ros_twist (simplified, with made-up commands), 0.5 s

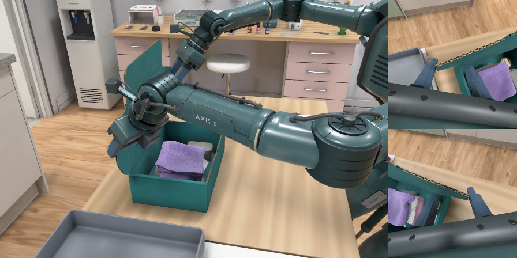R 674 -83 1008, 57 32 -76, 49 -87 1, 55. L 673 288 1005, 56 -30 -77, -48 -88 -1, 55. Base. Camera 368 877 1411, 21 -84 -50, -97 -22 -3

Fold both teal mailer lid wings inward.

right_twist: {linear: {x: -0.034, y: 0.014, z: 0.001}, angular: {x: 0.00, y: -0.01, z: -0.12}}
right_gripper: {position: 0.050}
left_twist: {linear: {x: -0.034, y: -0.014, z: 0.001}, angular: {x: 0.00, y: -0.01, z: 0.11}}
left_gripper: {position: 0.050}
cmd_vel: {linear: {x: 0.000, y: 0.000}, angular: {z: 0.000}}
